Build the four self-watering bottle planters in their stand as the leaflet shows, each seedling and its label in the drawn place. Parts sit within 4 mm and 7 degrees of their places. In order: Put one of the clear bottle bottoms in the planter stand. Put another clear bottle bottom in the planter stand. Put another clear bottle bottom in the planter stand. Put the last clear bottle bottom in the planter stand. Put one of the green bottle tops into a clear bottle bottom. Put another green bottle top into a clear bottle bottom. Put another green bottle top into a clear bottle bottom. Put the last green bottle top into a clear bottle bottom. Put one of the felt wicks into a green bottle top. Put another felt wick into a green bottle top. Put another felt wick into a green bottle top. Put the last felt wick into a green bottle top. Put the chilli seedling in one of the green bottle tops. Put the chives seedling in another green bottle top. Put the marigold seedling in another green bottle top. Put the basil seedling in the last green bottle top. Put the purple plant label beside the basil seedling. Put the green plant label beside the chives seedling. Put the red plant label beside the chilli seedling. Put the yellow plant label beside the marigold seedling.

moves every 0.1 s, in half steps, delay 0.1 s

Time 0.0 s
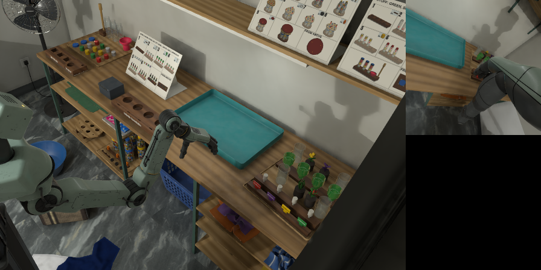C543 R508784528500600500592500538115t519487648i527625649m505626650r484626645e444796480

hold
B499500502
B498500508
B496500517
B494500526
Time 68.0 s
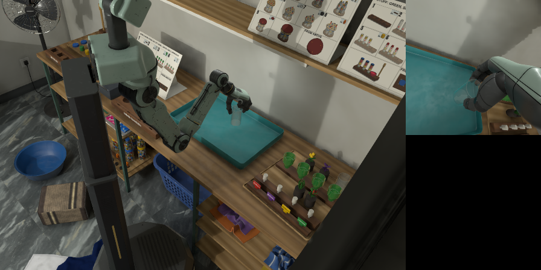C543 R556793614500600500593500536051t520520649i531590650m508590650r487551567e483788549

R401518526499496501500
R401520526
R403520527501496501500
R403520527
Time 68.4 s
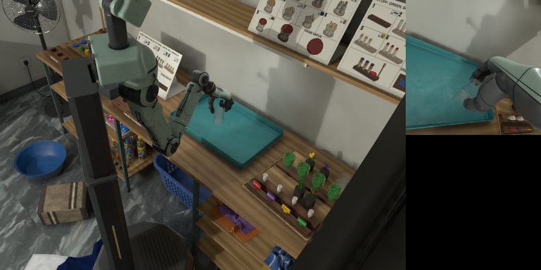C543 R531798621500600499593500538051t520520649i531590650m508590650r487551567e469792545

R403520527
R403522527500498503500
R401522529
R403522527499496501500
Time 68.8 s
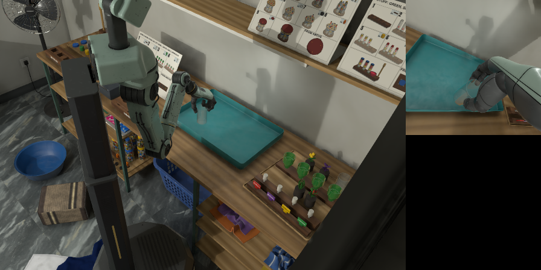C543 R509803627500600500592500539051t520520649i531590650m508590650r487551567e461794543

R401522526
R401522526500498503500
R403522527
R404524529500498503500
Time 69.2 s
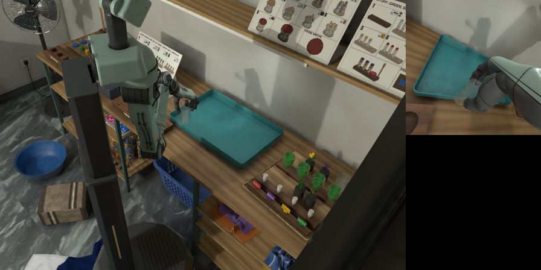C543 R487808632500600500591500541051t520520649i531590650m508590650r487551567e455794543

R404524529500496503500
R404522526
R407522526
R424518521501498501500
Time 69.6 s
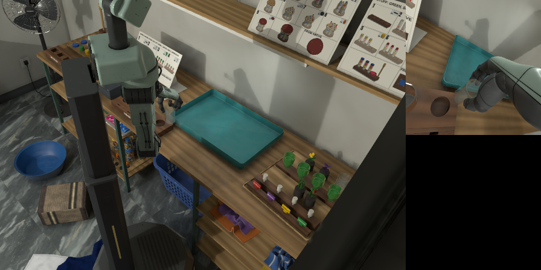C543 R465813638500600499591500542051t520520649i531590650m508590650r487551567e450793546

R446512515
R474506507
hold
R500500500
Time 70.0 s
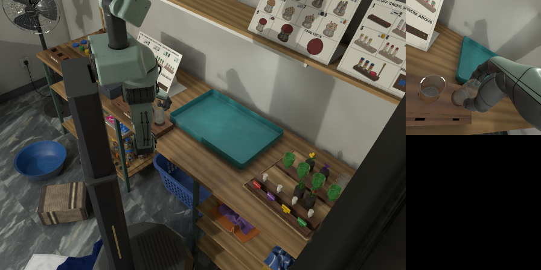C543 R455816641500600500590500543051t520520649i531590650m508590650r487551567e448792547

hold
hold
hold
hold
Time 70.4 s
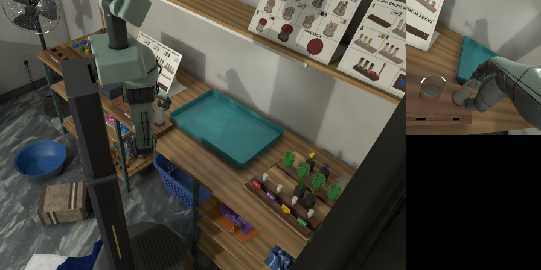C543 R455816641499600500590501543051t520520649i531590650m508590650r487551567e448792547

R501512499
R501526499
R500530500
R500530500
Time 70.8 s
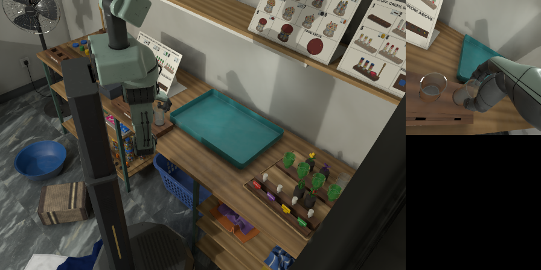C543 R455819641499600500590501543051t520520649i531590650m508590650r487551567e448793546

R500528500
R500524500
R500514500
hold
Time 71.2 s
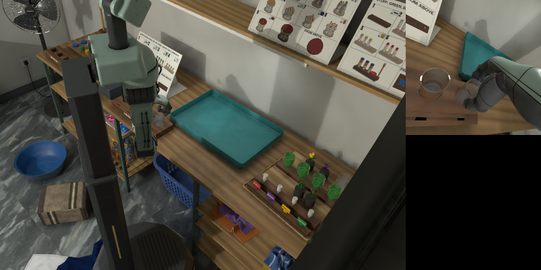C543 R455825641499600500590501543051t520520649i531590650m508590650r487551567e448793544

hold
Rt500510499i500496499m499495499
R500500500499500499500t500503500i500499500m500498500
Rt500499500i500501500m500501500
hold
